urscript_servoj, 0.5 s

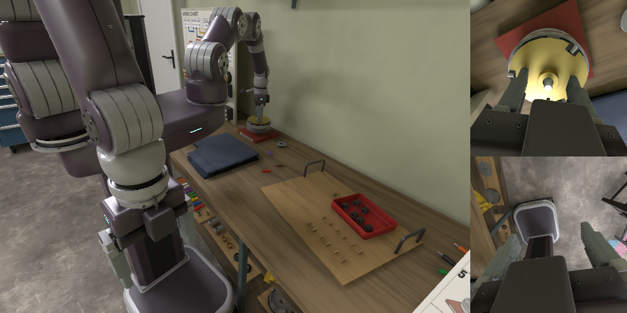R joints -3 15 26 114 0 25 3, 375 -170 236, 0 0 -100, 0 -100 0, 94. L joints 111 56 25 61 0 38 -65, -112 645 104, 0 0 -100, 72 -70 0, 60. Torso joints 796. Base. Camera 627 -252 555, -61 60 -51, 70 72 1
servoj([-0.0544, 0.2545, 0.4613, 1.9891, 0.0010, 0.4376, 0.0533]) # right
rq_move(0) # right
servoj([1.9335, 0.9688, 0.4394, 1.0726, 0.0063, 0.6621, -1.1386]) # left
rq_move(93) # left
set_torso([0.796])
set_base([0.000, 0.000, 0.0000])

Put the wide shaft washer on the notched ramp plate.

servoj([-0.0555, 0.2551, 0.4609, 1.9882, 0.0003, 0.4386, 0.0551]) # right
servoj([1.8565, 0.7981, 0.4657, 1.2012, 0.0000, 0.6837, -0.9089]) # left
set_base([0.000, 0.000, -0.0001])
